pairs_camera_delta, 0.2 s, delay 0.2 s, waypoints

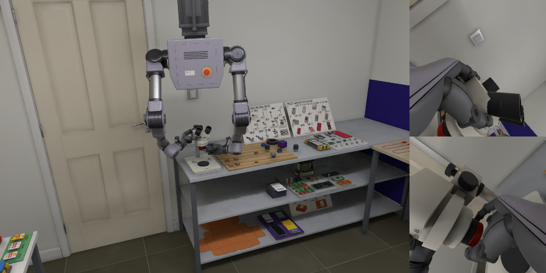R -12 81 1988, -94 16 -31, -34 -17 92, 34, tips 15 13 124, 23 79 126, 5 45 65, -12 42 58, -28 40 53. L -51 -16 1943, 94 -24 22, 31 46 -83, 74, tips 15 -5 125, 25 -97 126, 5 -91 126, -12 -43 56, -28 -40 51. Base. Camera 1639, -5 -94 -33

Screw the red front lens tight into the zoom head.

R: position x=+0 y=+1 z=-4 rotation rx=+1.7 ry=+41.7 rz=+15.2 grip=+2 thumb thumb_x=+0 thumb_y=-3 thumb_z=+0 index index_x=+0 index_y=+2 index_z=+0 middle middle_x=+0 middle_y=+0 middle_z=+6 ring ring_x=+0 ring_y=-2 ring_z=+6 little little_x=+0 little_y=-2 little_z=+5 | L: position x=+0 y=-1 z=+0 rotation rx=+0.5 ry=-0.3 rz=+0.2 grip=-15 thumb thumb_x=+3 thumb_y=-45 thumb_z=-9 index index_x=+2 index_y=+12 index_z=+2 middle middle_x=-2 middle_y=+25 middle_z=-4 ring ring_x=+0 ring_y=+0 ring_z=+0 little little_x=+0 little_y=+0 little_z=+0 | base forward=+0 left=+1 turn_left=+0.0
